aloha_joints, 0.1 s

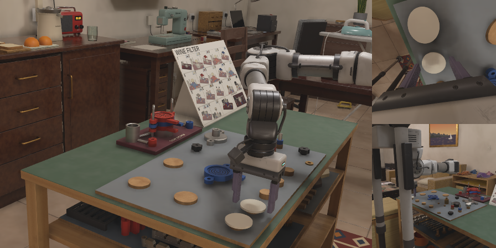R joints -1 86 -96 117 -96 86 28, 458 374 36, 0 0 -100, 100 1 0, 72. Torso joints 595. Base. Camera 153 1233 497, 47 -83 -31, -86 -51 6
[-0.022, 1.506, -1.680, 2.037, -1.674, 1.506, 0.486, 0.66, 0.595, 0.000, 0.000, 0.000]

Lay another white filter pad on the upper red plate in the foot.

[-0.022, 1.506, -1.681, 2.036, -1.675, 1.506, 0.486, 0.50, 0.595, 0.000, 0.000, 0.000]
